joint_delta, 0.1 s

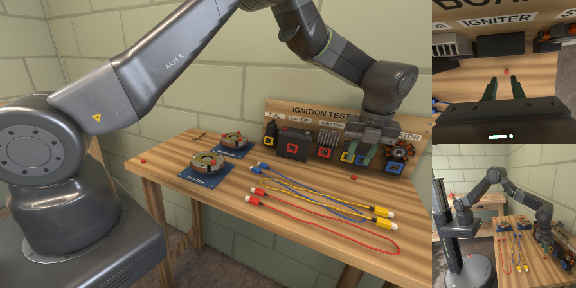R joints 25 63 46 6 64 -41, 686 -336 73, 14 4 -99, 24 -97 0, 30. Torso joints 475. Camera 39 -382 354, 66 62 -43, 69 -72 1

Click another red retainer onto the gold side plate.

R503528483502484495500
